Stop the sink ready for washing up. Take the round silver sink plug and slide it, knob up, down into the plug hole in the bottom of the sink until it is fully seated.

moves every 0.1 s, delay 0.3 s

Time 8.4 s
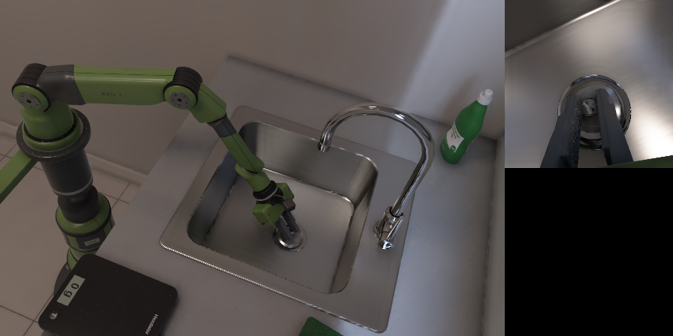C552 R553770405555575463445500417019

R500498500500500500510
R498492501
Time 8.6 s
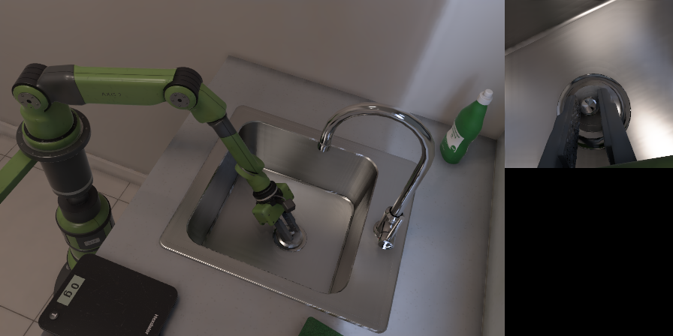C552 R552771406555575464445500417028

R496484503500500500540
R493473505500500500540
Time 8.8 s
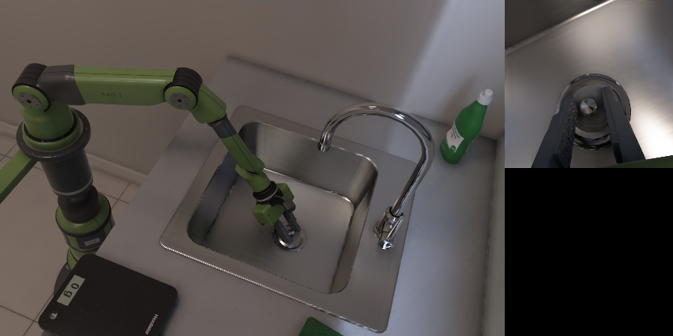C552 R552771405555575464445500417030

R490465507500500501540
R487457509500500501540
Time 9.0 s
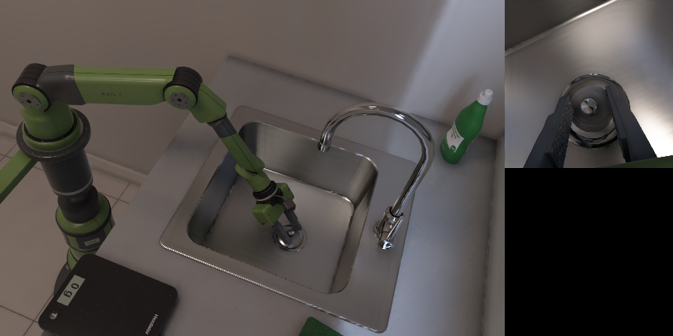C552 R552770406555575464445500417040

R485452512500500500529
R483449512
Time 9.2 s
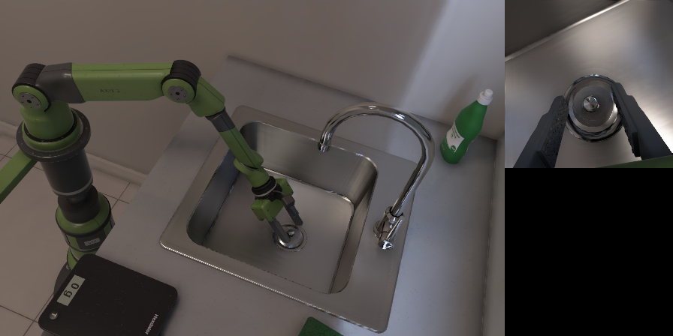C552 R551765406555575464445500417060

R483449512
R484454511
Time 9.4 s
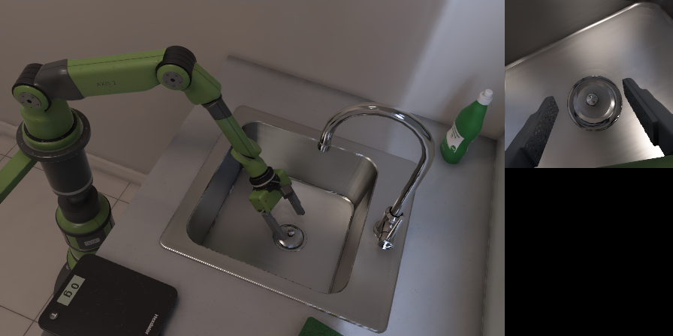C552 R548756408554576464445500417089

R486460510
R489468508
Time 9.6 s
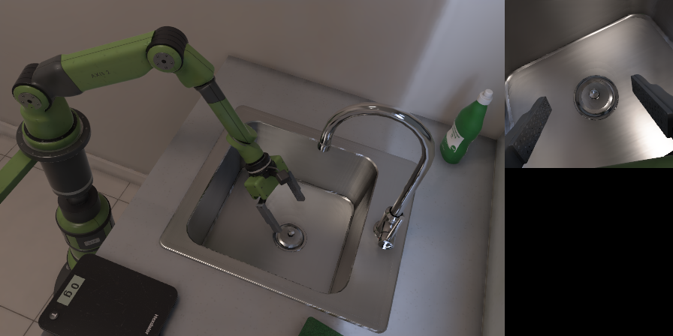C552 R545746411555575464445500417103

R492476505
R495487503
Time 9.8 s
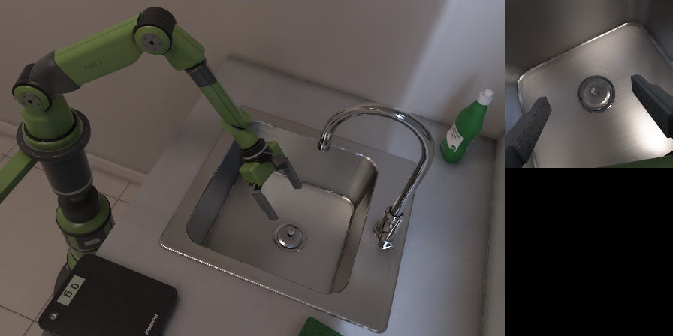C552 R542736413555575464445500417103

hold
R500500500
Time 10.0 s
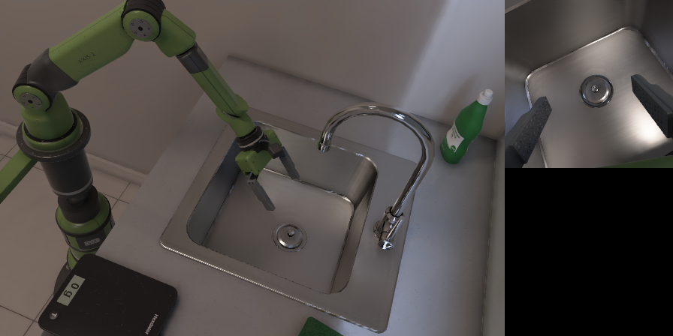C552 R539728415555575464445500417103

hold
hold
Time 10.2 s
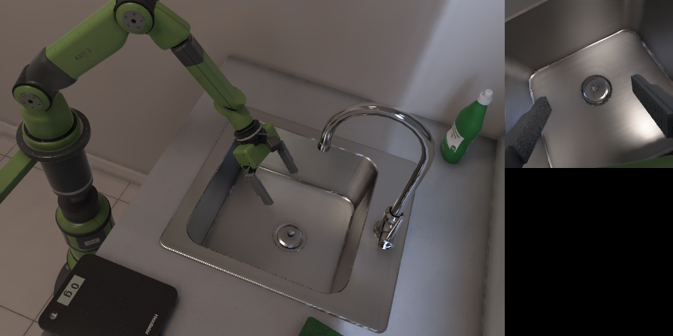C552 R538726415555575464445500417103

hold
hold
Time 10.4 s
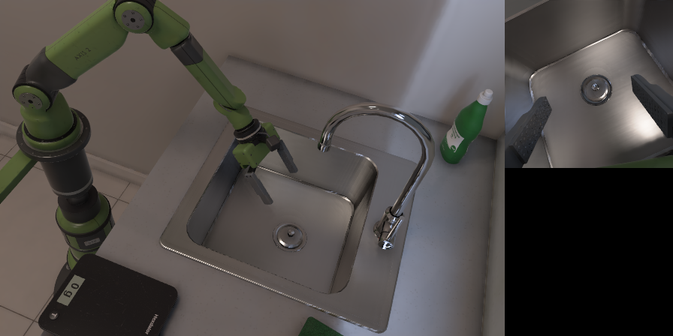C552 R538726415555575464445500417103

hold
hold
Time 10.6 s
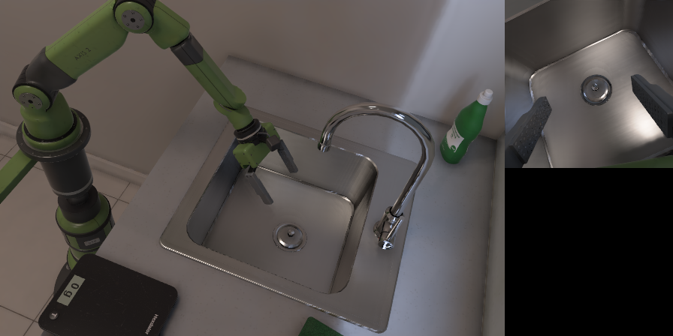C552 R538726415555575464445500417103

hold
hold
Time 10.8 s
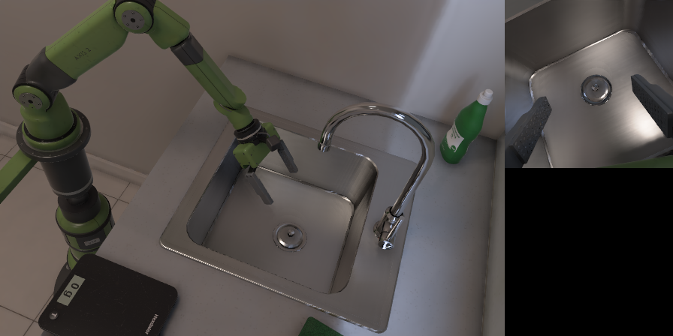C552 R538726415555575464445500417103

hold
hold
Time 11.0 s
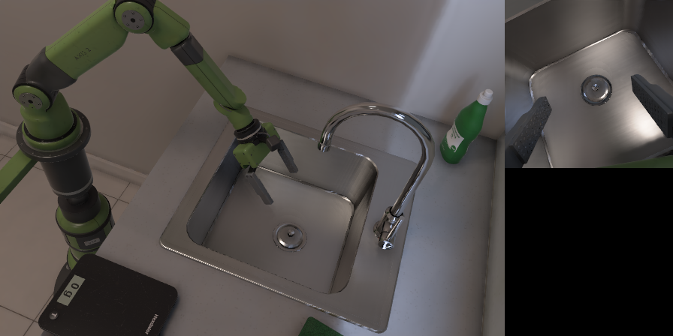C552 R538726415555575464445500417103

hold
hold
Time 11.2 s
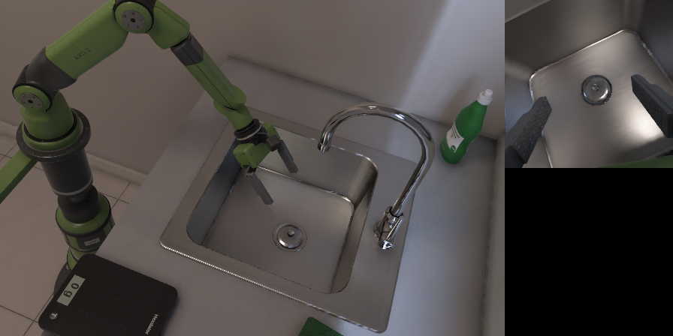C552 R538726415555575464445500417103

done
